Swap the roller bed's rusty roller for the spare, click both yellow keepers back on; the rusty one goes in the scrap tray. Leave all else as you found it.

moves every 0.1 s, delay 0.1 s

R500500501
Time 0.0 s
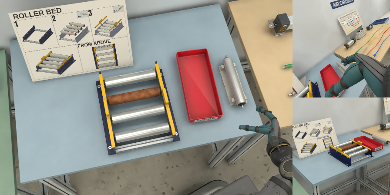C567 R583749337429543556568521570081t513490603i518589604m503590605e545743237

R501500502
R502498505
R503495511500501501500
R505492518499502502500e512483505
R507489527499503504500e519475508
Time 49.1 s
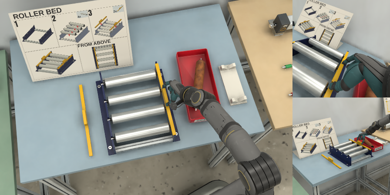C567 R521798375458590491480500598036t513506605i515572605m505538553e574719291

hold
R499511500499500500500
R499506500
R499501500
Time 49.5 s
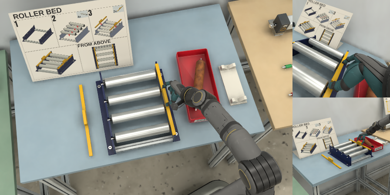C567 R521798376457590491480500598036t515507604i515573605m505538553e574719291

R499498500
R499496500
R499496500
hold
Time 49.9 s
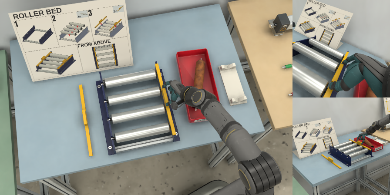C567 R521797375458590491480501598036t513507604i514573605m505538553e574719290

R500497500
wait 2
R501499500t503521498i501478498
R501500500t501507500i500493500
Rt500499500i500501500
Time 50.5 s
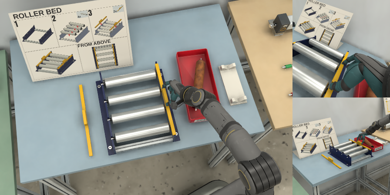C567 R521797375458590491480501598037t512506605i514573605m505538553e574719290

Rt500499500i500501500
Rt500498500i500502500
Rt500498500i500502500
Rt500494500i500505500m500500502
R500499500t501492500i500508500m500499505
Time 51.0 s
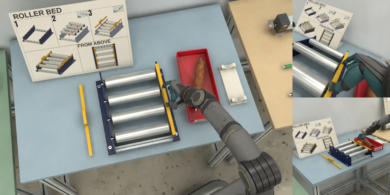C567 R521797375458590491481501598043t512502604i513577605m505538553e574719290

R501493501t501494500i500506500m500498506
R500486500i500501500m500499506
R490483498i499499500m500500505
R475484495500500501500t500501500
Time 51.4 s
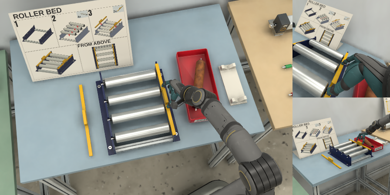C567 R520794375458590491481501598050t513496604i513582605m505536560e574719289

R455489491m500500502
R441495488m500500501
R431499486500500501500m500500501e465511498
R427502485500500502500e459515497
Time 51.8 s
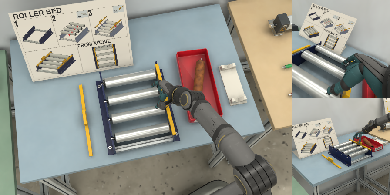C567 R505792372457590490480501598050t513497605i512582605m505536562e568720288

R425502484
R425502484500499502500
R425502484
R425503484500499502500
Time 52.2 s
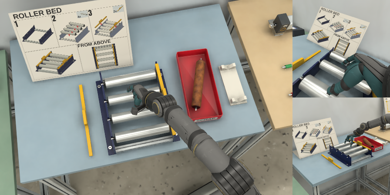C567 R482793367456589490480501598050t513497604i512582605m505536562e554726287

R426505484
R428509484501500502500
R433518485501500502500
R440527487
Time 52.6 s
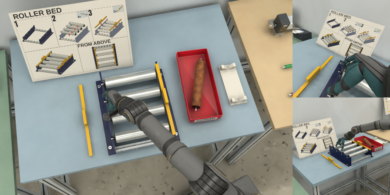C567 R460795363455589490480501598050t513497604i512582605m505536562e541738286

R452533490500500502500
R464534492
R478525495
hold
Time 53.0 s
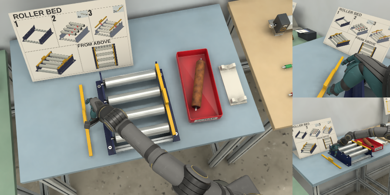C567 R446805360454588490480500598050t513497604i512582605m505536562e533750288

hold
hold
R501500501500500501500
hold
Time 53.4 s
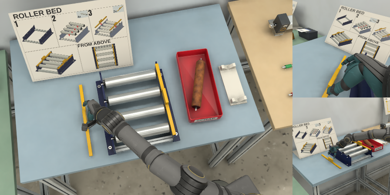C567 R445806359453588490480500598050t513497604i512582605m505536562e532751288

hold
R501499501
hold
hold
R501499501
R501498501
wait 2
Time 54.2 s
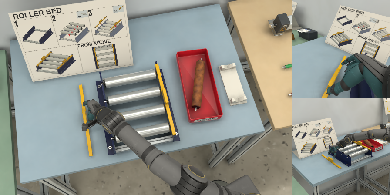C567 R445806360453588490480500598050t513497604i512582605m505536562e533751288

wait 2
R501501501
R500504501
R499509501
R498512500
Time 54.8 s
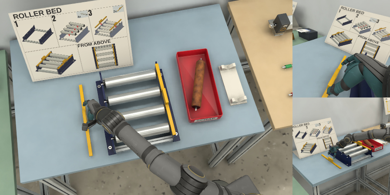C567 R445807360453588490480500598050t513497604i512582605m505536562e532751288

R498515500
R497516500
R498513500
R498510501
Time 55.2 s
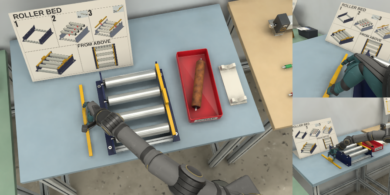C567 R444812360453588490480500598050t513497604i512582605m505536562e531754289

hold
R500503501
hold
hold
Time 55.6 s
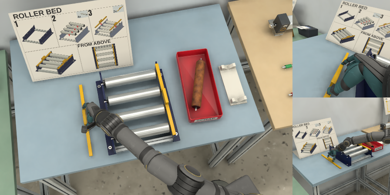C567 R443813360453588490480500598050t513497604i512582605m505536562e531755289

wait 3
Rt500505500i500495500
hold
Rt500505500
Rt500504500i500496500
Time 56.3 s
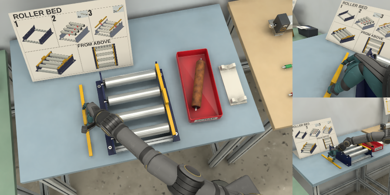C567 R443814360453588490480500598041t513503605i512576605m505536562e531755289

Rt500504500i500496500
Rt500504500i500496500
Rt500504500i500496500
Rt501508500i501491500m500500499
Rt501519499i502481499m500500497
Rt502528496i503472496
R501496500i502473496m500500497
R501490500t502529495i502472495m500500497
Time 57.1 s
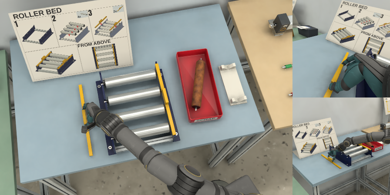C567 R443814360453588490480500598036t513506605i514573606m505537560e531755289

R506480501500499498500
R515469503501499495500m500500497
R527460506502499491500
R538455508503500487500
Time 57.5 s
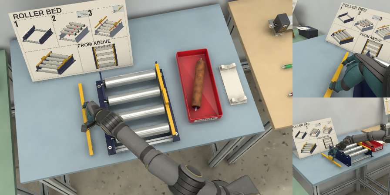C567 R446808360455589490479500598036t513507605i513573606m505537556e533751288

R543454508503500485500m500500498
R545456508503500484500
R538468507503500487500
R527484505502500491500m500501498
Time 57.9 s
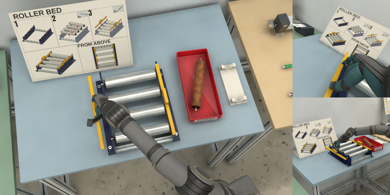C567 R458795362469595493479500598036t513507605i514573606m505537554e537742286

R515497503
R507502501500500497500
R503502501
hold
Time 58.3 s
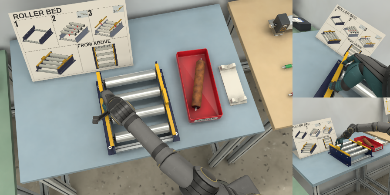C567 R463793363475597494479500598036t513507605i514573606m505538553e538740285

hold
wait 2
R501503500500501501500
R501507499
R501509499
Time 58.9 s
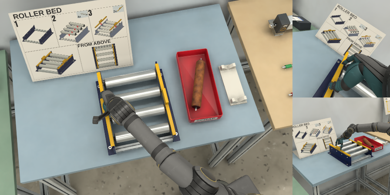C567 R464794363475597495479500598036t513507605i514573606m505538553e538741285

R502509500
R504507501499501501500
R507504502499501503500
R508502502498500509500e508490498
